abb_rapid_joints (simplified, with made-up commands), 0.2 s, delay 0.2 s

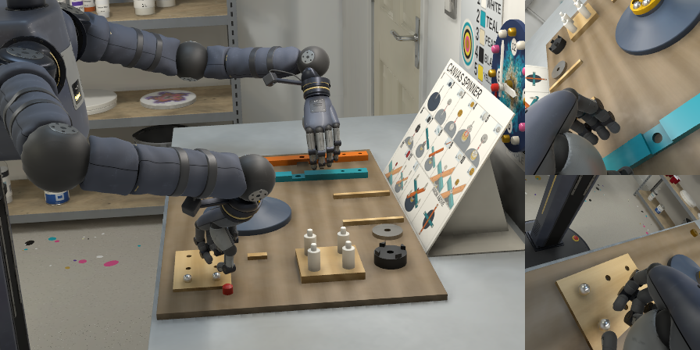R joints 74 74 -93 100 120 -79 -103, 380 -334 891, -1 0 -100, -51 86 0, 14, tips 17 27 106, 17 67 108, 6 44 74, -10 40 66, -21 39 59. L joints 64 30 -61 66 96 -76 -68, 607 141 908, 4 0 -100, 4 100 0, 40, tips 15 -19 124, 21 -74 126, 4 -74 125, -12 -75 122, -27 -77 109. Torso joints 710. Base. Camera 409 -1687 1569, 4 93 -35, 100 -6 -4
T_ROB_R: MoveAbsJ [73.9,73.9,-92.6,100.4,120.1,-78.5,-102.5], v10, fine, tool0;
T_ROB_R: g_MoveTo 13.5;
T_ROB_R: Set_thumb [16.7,26.8,106.2];
T_ROB_R: Set_index [17.2,67.1,108.0];
T_ROB_R: Set_middle [6.1,43.5,73.9];
T_ROB_R: Set_ring [-9.6,39.9,65.8];
T_ROB_R: Set_little [-21.3,39.4,59.3];
T_ROB_L: MoveAbsJ [64.1,30.4,-60.7,65.7,96.0,-76.3,-67.5], v10, fine, tool0;
T_ROB_L: g_MoveTo 39.9;
T_ROB_L: Set_thumb [15.2,-19.4,124.3];
T_ROB_L: Set_index [20.9,-74.2,125.5];
T_ROB_L: Set_middle [4.2,-74.3,125.1];
T_ROB_L: Set_ring [-12.4,-75.2,121.7];
T_ROB_L: Set_little [-27.5,-76.8,109.3];
Set_torso [709.7];
Set_base [0.0,0.0,0.0];

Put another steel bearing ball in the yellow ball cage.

T_ROB_R: MoveAbsJ [74.4,72.0,-96.9,98.9,119.9,-75.0,-104.0], v100, fine, tool0;
T_ROB_R: Set_index [17.0,67.1,107.9];
T_ROB_R: Set_middle [6.5,43.6,74.1];
T_ROB_R: Set_ring [-9.6,40.0,65.9];
T_ROB_R: Set_little [-21.1,39.3,59.1];
T_ROB_L: MoveAbsJ [64.0,30.4,-60.7,65.8,96.0,-76.3,-67.5], v10, fine, tool0;
T_ROB_L: g_MoveTo 40.1;
T_ROB_L: Set_thumb [15.3,-19.0,124.3];
T_ROB_L: Set_index [20.9,-74.8,125.7];
T_ROB_L: Set_middle [4.1,-74.8,125.2];
T_ROB_L: Set_ring [-12.4,-75.0,121.7];
T_ROB_L: Set_little [-27.4,-76.6,109.3];
